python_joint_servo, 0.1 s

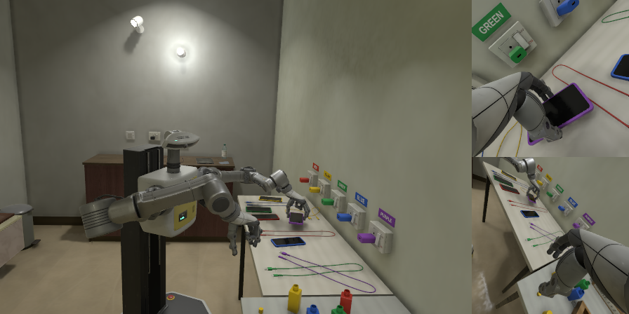R joints 57 97 -34 113 127 -66 -26, 539 -369 203, 5 7 -100, 50 86 9, 66, tips 12 10 134, 26 91 136, 7 92 135, -11 43 71. L joints 40 77 -35 128 52 -81 67, 600 362 52, 1 0 -100, -99 -16 -1, 68, tips 11 -7 134, 25 -90 135, 7 -91 135, -11 -47 60. Torso joints 516. Base. Camera 831 -1291 690, -33 92 -19, 94 35 4
right.servo_j([1.003, 1.697, -0.588, 1.966, 2.215, -1.155, -0.449])
right.gripper.move(0.066)
right.move_thumb(0.012, 0.010, 0.134)
right.move_index(0.026, 0.091, 0.136)
right.move_middle(0.007, 0.092, 0.135)
right.move_ring(-0.011, 0.043, 0.071)
left.servo_j([0.692, 1.338, -0.612, 2.242, 0.902, -1.412, 1.174])
left.gripper.move(0.068)
left.move_thumb(0.011, -0.007, 0.134)
left.move_index(0.025, -0.090, 0.135)
left.move_middle(0.007, -0.091, 0.135)
left.move_ring(-0.011, -0.047, 0.060)
torso.move(0.516)
base.move(0.000, 0.000, 0.000)

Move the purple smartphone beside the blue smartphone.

right.servo_j([1.001, 1.699, -0.587, 1.967, 2.218, -1.153, -0.451])
right.gripper.move(0.065)
right.move_index(0.027, 0.091, 0.136)
right.move_ring(-0.011, 0.043, 0.070)
left.servo_j([0.820, 1.194, -0.689, 2.174, 0.866, -1.501, 1.177])
left.gripper.move(0.053)
left.move_thumb(0.013, -0.042, 0.129)
left.move_index(0.024, -0.074, 0.134)
left.move_middle(0.006, -0.075, 0.132)
left.move_ring(-0.011, -0.046, 0.060)
